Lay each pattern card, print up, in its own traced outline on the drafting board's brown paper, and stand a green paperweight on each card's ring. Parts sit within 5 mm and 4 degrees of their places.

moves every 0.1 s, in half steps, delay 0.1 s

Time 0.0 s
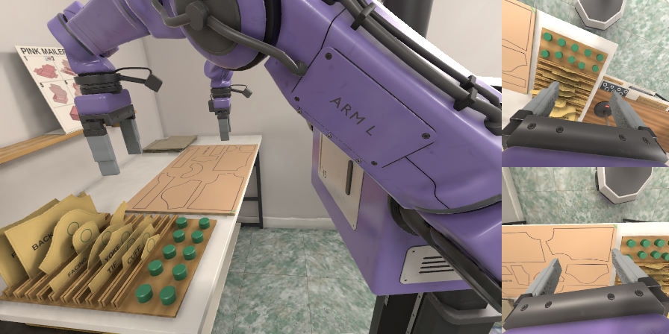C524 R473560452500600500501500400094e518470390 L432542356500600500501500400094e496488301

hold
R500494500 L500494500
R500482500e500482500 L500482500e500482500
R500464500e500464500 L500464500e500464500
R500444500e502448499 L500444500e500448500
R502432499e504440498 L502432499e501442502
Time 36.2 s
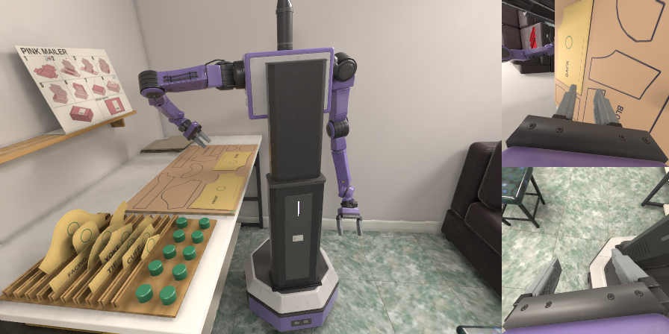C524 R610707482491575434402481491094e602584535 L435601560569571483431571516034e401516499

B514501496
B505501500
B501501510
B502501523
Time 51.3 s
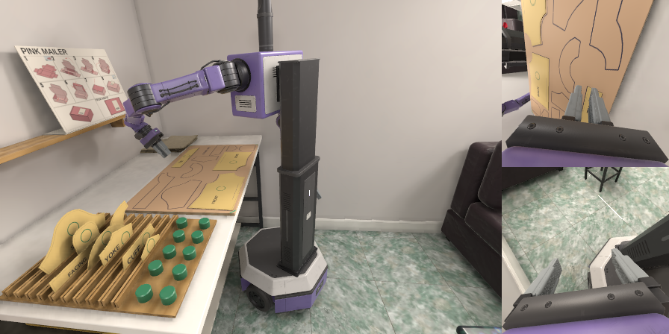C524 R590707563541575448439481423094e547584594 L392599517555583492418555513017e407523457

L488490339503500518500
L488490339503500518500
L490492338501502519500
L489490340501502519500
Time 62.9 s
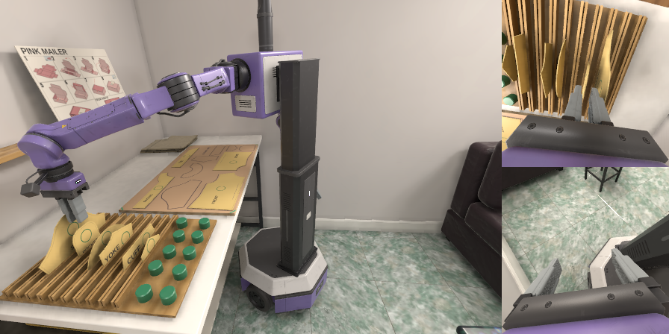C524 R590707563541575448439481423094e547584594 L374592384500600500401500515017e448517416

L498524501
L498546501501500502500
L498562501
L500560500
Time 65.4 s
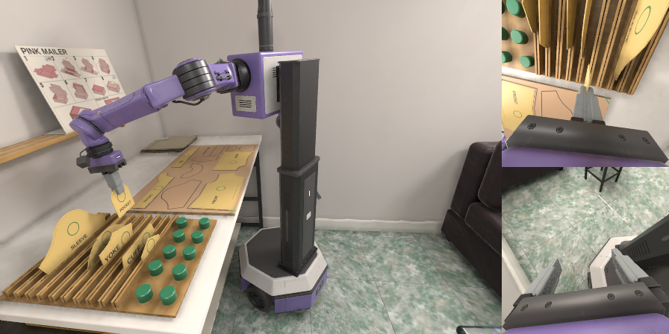C524 R590707563541575448439481423094e547584594 L389590417512599497402512515001e461509412

L574506649500500483500
L575506649499500481500
L577506648499500481500
L579506647499500481500
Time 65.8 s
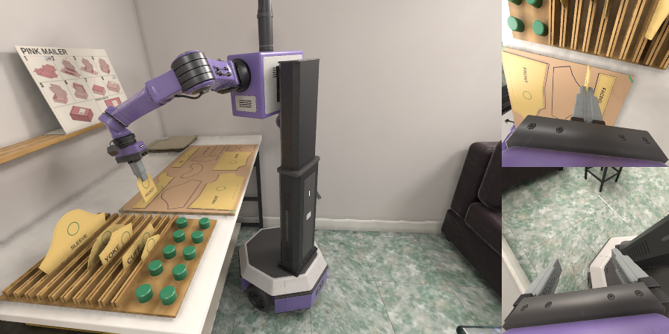C524 R590707563541575448439481423094e547584594 L399591440520598496403520515001e460505413

L579506647499500481500
L581506646499500481500
L581506646500500483500
L582506644500500483500
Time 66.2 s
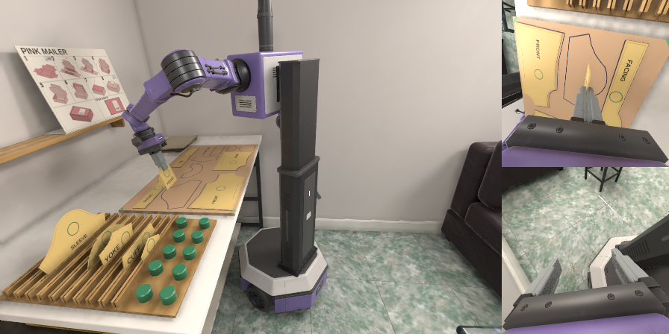C524 R590707563541575448439481423094e547584594 L411591461529596495406529515001e453504415

L582504644500500483500
L581504642500500483500
L583504641498500484500
L583504641498500484500
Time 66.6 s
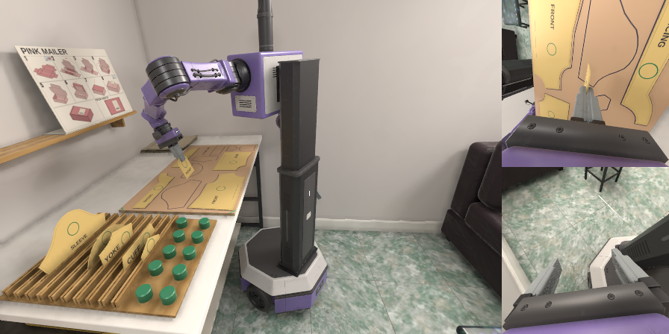C524 R590707563541575448439481423094e547584594 L423592483537593494408537515001e441508420

L586502642498498484500
L585502640500498483500
L587502640500498483500
L587502640500500483500
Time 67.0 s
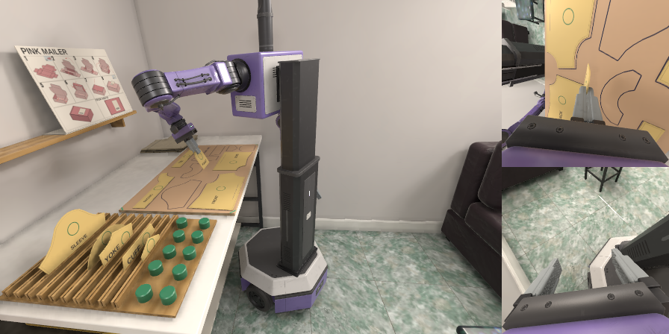C524 R590707563541575448439481423094e547584594 L435593504544589492412545514001e425516431

L589504639498500484500
L589504639498500484500e427560640
L589504639498500484500e441560647
L591502638500500483500e457560649
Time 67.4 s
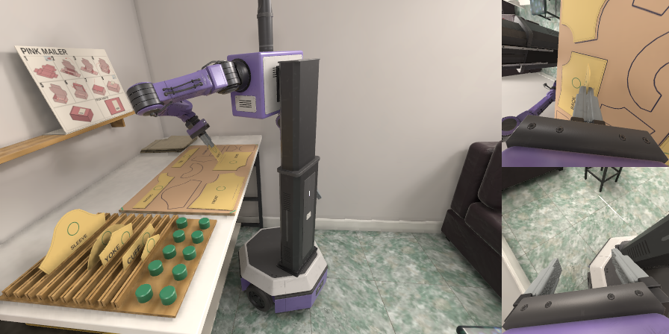C524 R590707563541575448439481423094e547584594 L449593525552585491416553513001e411524450

L592502637500498483500e471556652
L594502637500498483500e484552653
L594502635500498485500e497546652
L594504635500498485500e512546651
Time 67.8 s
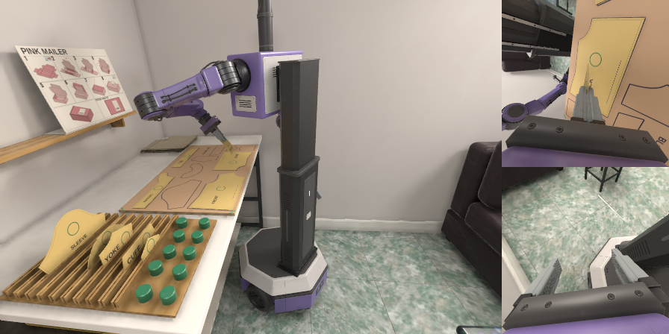C524 R590707563541575448439481423094e547584594 L462594546559580490421560512001e405533473

L593504633500498485500e523540646
L588510626500498485500e534540637
L582518618498498486500e544540625
L571534601500498489500e548542603
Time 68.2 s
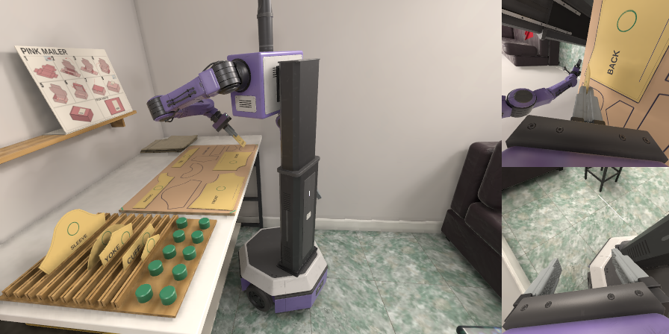C524 R590707563541575448439481423094e547584594 L476594565565575489426566512001e407539496

L557546583501498491500e548542582
L538552556e541538553
L519550531
L505536513
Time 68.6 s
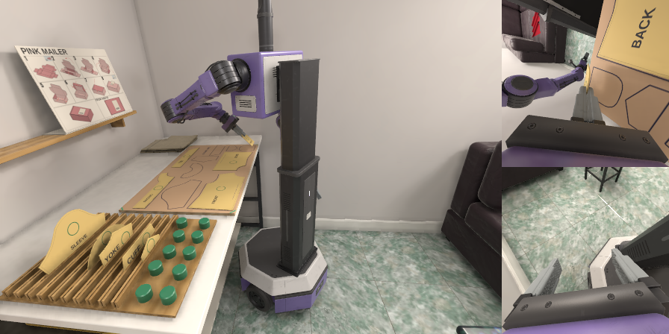C524 R590707563541575448439481423094e547584594 L486600579570571488430571511001e414545510

L500522504
hold
hold
hold
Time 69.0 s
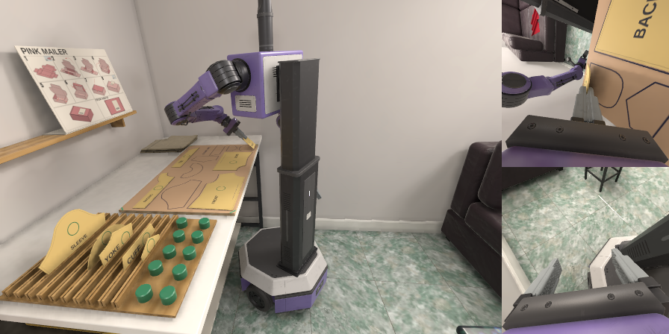C524 R590707563541575448439481423094e547584594 L487604581570571489430571511001e416548511

hold
L500506500
L500510500500500500533
hold
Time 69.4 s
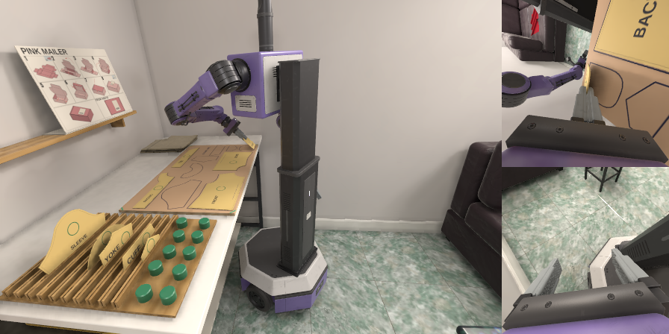C524 R590707563541575448439481423094e547584594 L487605581570571489430571511001e416548511

hold
hold
L497502499
L489510500
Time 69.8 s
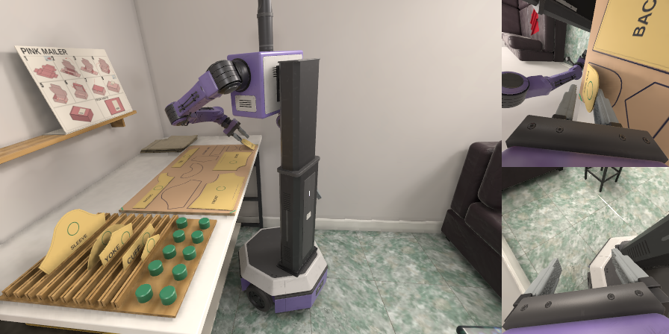C524 R590707563541575448439481423094e547584594 L487606581570571489430571511034e417548511

L479520502
L474528504
L474530504
L477528503
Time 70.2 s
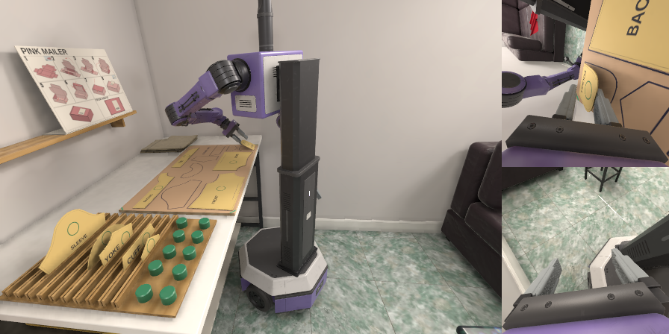C524 R590707563541575448439481423094e547584594 L485608581570571489430571511034e417549511

L480524504
L479516502e504510498
L474506504
L474488504
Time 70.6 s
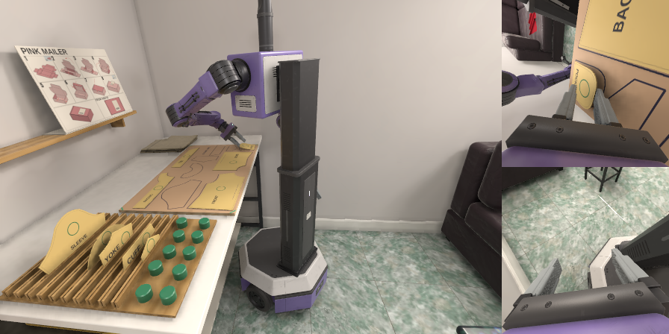C524 R590707563541575448439481423094e547584594 L481612582570571489430571511034e418550511

L474468504
L480450504
L486440502e483474496
L492444501
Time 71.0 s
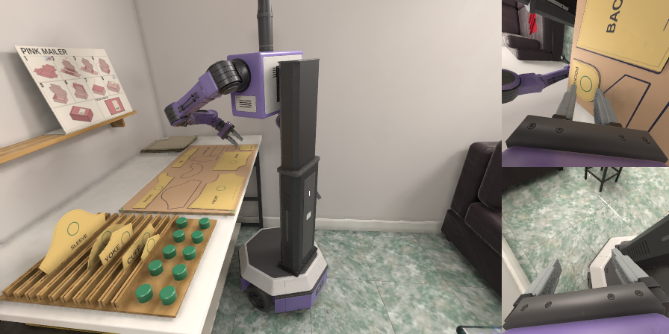C524 R590707563541575448439481423094e547584594 L478609582570571489430571511034e416548511

L496458500
L500474500
hold
hold
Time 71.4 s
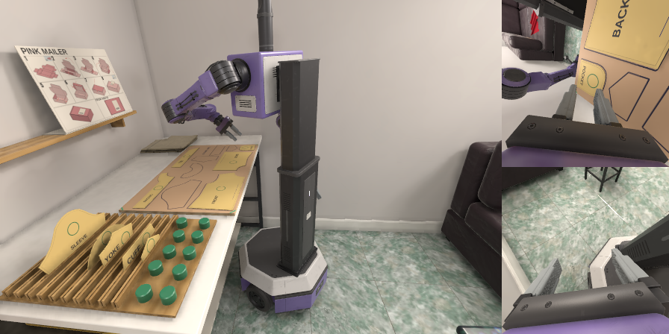C524 R590707563541575448439481423094e547584594 L477602582570571489430570511034e414545510

hold
hold
L490496480501500502486
L477494460500500504500
L460492428501500508500e467482429
